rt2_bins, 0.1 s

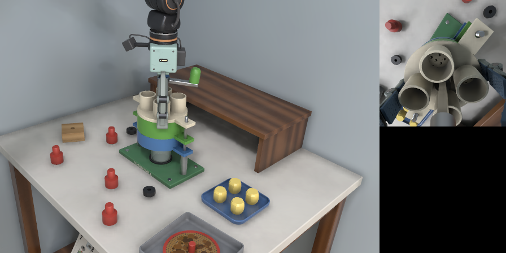R 581 18 146, 0 -1 -100, 63 78 -1, 123. Base. Camera -9 -680 607, 62 63 -48, 73 -68 6

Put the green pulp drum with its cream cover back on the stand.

0 128 128 127 128 128 128 61 128 128 128
